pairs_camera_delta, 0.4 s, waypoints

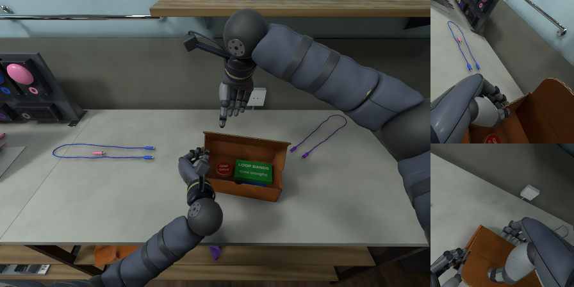R 26 -73 510, -15 84 52, 18 -49 85, 65, tips 15 7 124, 21 87 125, 4 87 125, -12 87 122, -28 89 109. L -34 26 574, 42 -45 79, 91 22 -35, 0, tips 15 -39 124, 20 -53 125, 4 -54 125, -13 -53 122, -27 -50 110. Base. Head 10 45. Camera 565, 0 -70 -71

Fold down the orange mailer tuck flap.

R: position x=-1 y=+16 z=-1 rotation rx=-0.7 ry=-0.1 rz=+0.6 grip=-1 thumb thumb_x=+0 thumb_y=+0 thumb_z=+0 index index_x=+0 index_y=+0 index_z=+0 middle middle_x=+0 middle_y=+0 middle_z=+0 ring ring_x=+0 ring_y=+0 ring_z=+0 little little_x=+0 little_y=+1 little_z=+0 | L: position x=+1 y=+1 z=+1 rotation rx=-0.2 ry=+0.0 rz=+0.1 grip=+1 thumb thumb_x=+0 thumb_y=+2 thumb_z=+0 index index_x=+0 index_y=+0 index_z=+0 middle middle_x=+0 middle_y=-1 middle_z=+0 ring ring_x=+0 ring_y=-1 ring_z=+0 little little_x=+0 little_y=-1 little_z=+0 | base forward=+0 left=+0 turn_left=+0.0
